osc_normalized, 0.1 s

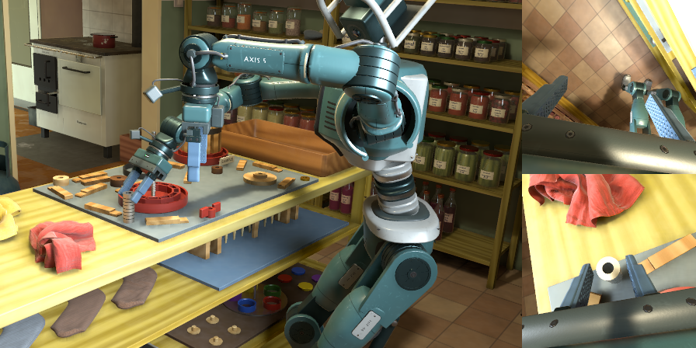R 627 11 884, 48 47 -74, 70 -72 0, 47. L 410 430 1100, 0 0 -100, 0 -100 0, 110. Base. Camera 286 1582 1446, 0 -96 -29, -100 -2 6

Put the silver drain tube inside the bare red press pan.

[0.002, -0.002, -0.003, 0.000, 0.000, 0.000, 0.88, 0.000, 0.000, 0.000, 0.000, 0.000, 0.000, -1.00, 0.000, 0.000, 0.000]
